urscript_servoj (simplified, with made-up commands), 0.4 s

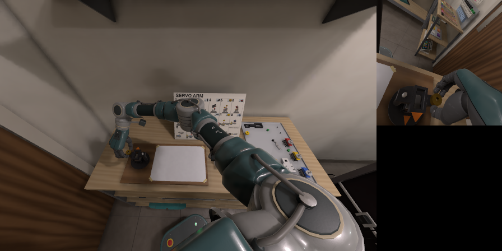R joints 74 9 -91 54 117 -77 -93, 542 79 123, 0 0 -100, -64 77 0, 24, tips 15 27 124, 24 66 125, 7 66 125, -10 40 66, -21 39 60. Torso joints 785. Base. Head -29 50. Camera 122 -39 702, 56 -31 -77, -49 -87 0
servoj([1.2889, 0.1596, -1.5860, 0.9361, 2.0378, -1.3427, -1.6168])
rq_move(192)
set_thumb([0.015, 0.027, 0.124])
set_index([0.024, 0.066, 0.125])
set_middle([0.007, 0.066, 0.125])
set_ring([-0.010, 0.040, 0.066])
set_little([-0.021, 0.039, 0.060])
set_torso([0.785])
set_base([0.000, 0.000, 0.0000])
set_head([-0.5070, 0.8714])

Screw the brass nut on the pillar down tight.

servoj([1.2891, 0.1623, -1.5858, 0.9413, 2.0372, -1.3388, -1.6107])
rq_move(244)
set_thumb([0.016, 0.042, 0.120])
set_index([0.023, 0.060, 0.124])
set_middle([0.006, 0.060, 0.123])
set_ring([-0.010, 0.040, 0.063])
set_little([-0.021, 0.039, 0.057])
set_base([0.000, 0.000, 0.0002])
set_head([-0.5058, 0.8721])
